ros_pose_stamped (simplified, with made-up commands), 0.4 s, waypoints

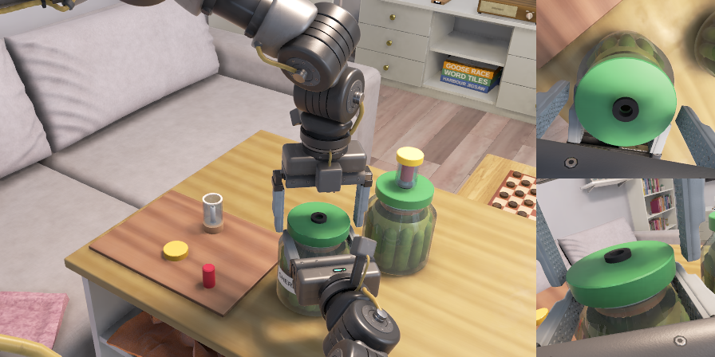R 630 92 870, 42 91 1, 91 -42 0, 83. L 632 96 897, 0 0 -100, 88 -47 0, 109. Camera 132 -455 1429, 50 68 -53, 81 -58 2
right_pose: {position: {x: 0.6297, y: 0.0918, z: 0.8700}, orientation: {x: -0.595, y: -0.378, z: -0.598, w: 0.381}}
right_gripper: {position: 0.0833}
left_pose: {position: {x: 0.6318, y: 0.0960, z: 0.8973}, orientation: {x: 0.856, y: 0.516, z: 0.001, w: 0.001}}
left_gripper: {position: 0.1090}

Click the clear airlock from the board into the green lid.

right_pose: {position: {x: 0.6296, y: 0.0922, z: 0.8678}, orientation: {x: -0.594, y: -0.381, z: -0.597, w: 0.382}}
right_gripper: {position: 0.0733}
left_pose: {position: {x: 0.6304, y: 0.1074, z: 0.9351}, orientation: {x: 0.848, y: 0.530, z: 0.002, w: 0.001}}
